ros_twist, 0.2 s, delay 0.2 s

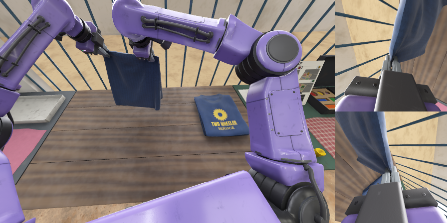R 611 -77 395, 55 -26 -79, 72 -33 61, 7. L 700 112 397, 55 -26 -79, -71 34 -61, 8. Base. Head -15 52. Camera 124 -19 638, 59 -16 -79, -26 -97 0

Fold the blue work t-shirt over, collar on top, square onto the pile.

right_twist: {linear: {x: 0.000, y: 0.000, z: 0.000}, angular: {x: 0.00, y: 0.00, z: 0.00}}
right_gripper: {position: 0.006}
left_twist: {linear: {x: 0.000, y: 0.000, z: 0.000}, angular: {x: 0.00, y: 0.00, z: 0.00}}
left_gripper: {position: 0.008}
cmd_vel: {linear: {x: 0.017, y: -0.001}, angular: {z: -0.60}}
head: {pan: 0.00, tilt: 0.00}
